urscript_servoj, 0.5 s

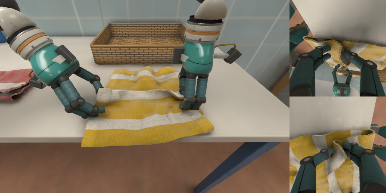R joints 77 43 -79 97 81 -80 -110, 425 -105 26, -6 -1 -100, -100 -1 6, 21, tips 0 -18 143, 12 20 145, -12 20 145. L joints 54 57 -58 101 -80 61 41, 402 109 36, -12 -58 -81, 99 -6 -10, 33, tips 0 25 145, 12 -25 146, -12 -26 146. Torso joints 484. Base. Head 0 42. Camera 192 0 247, 74 0 -67, 0 -100 0
servoj([1.3491, 0.7534, -1.3797, 1.6957, 1.4181, -1.3890, -1.9244]) # right
rq_move(213) # right
set_thumb([0.000, -0.018, 0.143]) # right
set_index([0.012, 0.020, 0.145]) # right
set_middle([-0.012, 0.020, 0.145]) # right
servoj([0.9363, 0.9950, -1.0203, 1.7687, -1.4028, 1.0567, 0.7120]) # left
rq_move(188) # left
set_thumb([0.000, 0.025, 0.145]) # left
set_index([0.012, -0.025, 0.146]) # left
set_middle([-0.012, -0.026, 0.146]) # left
set_torso([0.484])
set_base([0.000, 0.000, 0.0000])
set_head([0.0004, 0.7347])

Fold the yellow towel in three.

servoj([1.3477, 0.7524, -1.3805, 1.6943, 1.4166, -1.3877, -1.9249]) # right
rq_move(187) # right
set_thumb([0.000, -0.025, 0.145]) # right
set_index([0.012, 0.025, 0.147]) # right
set_middle([-0.012, 0.024, 0.147]) # right
rq_move(198) # left
set_thumb([0.000, 0.024, 0.145]) # left
set_index([0.012, -0.023, 0.147]) # left
set_middle([-0.012, -0.023, 0.146]) # left
